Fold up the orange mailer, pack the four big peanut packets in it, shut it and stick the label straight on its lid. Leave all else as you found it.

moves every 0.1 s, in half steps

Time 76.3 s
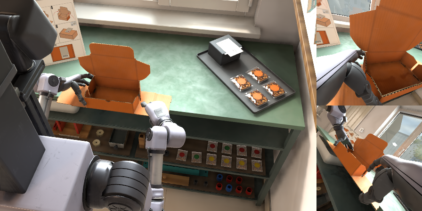C550 R486756452480579559466438571045t515506624i524587625m505544574r489540566l473538559e488760333 L419760488569571485483496402096t512520618i529370609m505365614r484393620l459391598e379748393

R536546454519532510500
R536550454519534510500
R536552454518534511500
R535548458517530509500
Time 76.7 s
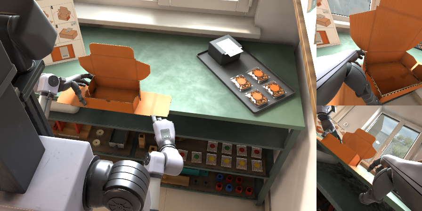C550 R494765443490568573489427567045t515506624i524587625m505544574r489540566l473538559e484758313 L419760488569571485483496402096t512520618i529370609m505365614r484393620l459391598e379748393

R521532473510520505500
R506512489
hold
hold
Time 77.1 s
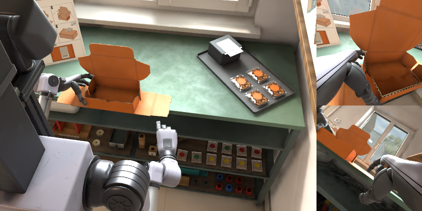C550 R497769440496564576496423564045t515506624i524587625m505544574r489540566l473538559e482757308 L419760488569571485483496402096t512520618i529370609m505365614r484393620l459391598e379748393

hold
hold
R499502499
R500502500
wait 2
